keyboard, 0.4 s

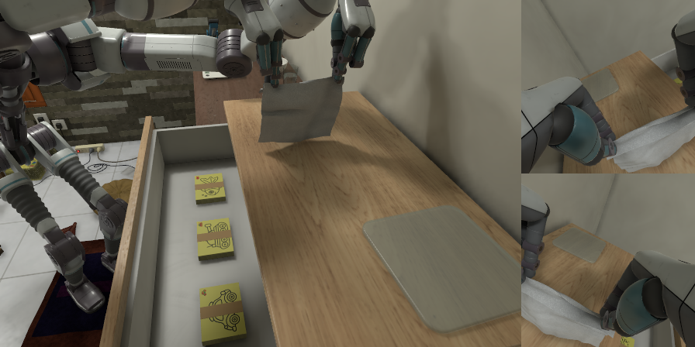R 26 252 644, 18 98 1, 26 -4 -96, 0, tips 18 49 154, 26 61 154, 9 56 78. L 176 252 681, -13 99 -5, -25 2 97, 0, tips 20 -48 154, 25 -65 155, 9 -56 78. Camera 1377, 1 62 79, 100 -1 0

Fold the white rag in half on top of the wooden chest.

R> a2 w6 L> a1 w5
